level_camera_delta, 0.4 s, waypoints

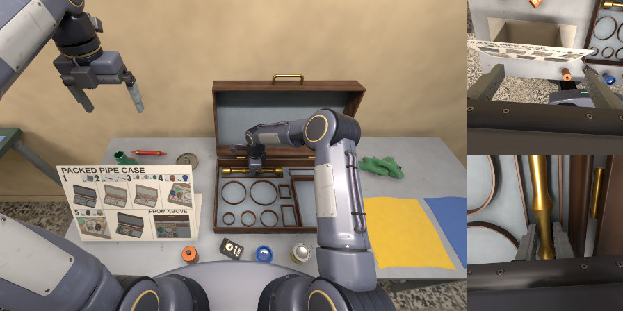R 84 770 522, -1 100 0, 0 0 100, 21. L -282 319 398, 0 100 0, 100 0 0, 110. Base. Head 0 52. Camera 799, 0 79 62, 100 0 0

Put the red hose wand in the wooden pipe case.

R500458498500500499512 L500498498500500500500 B500500500 E500502
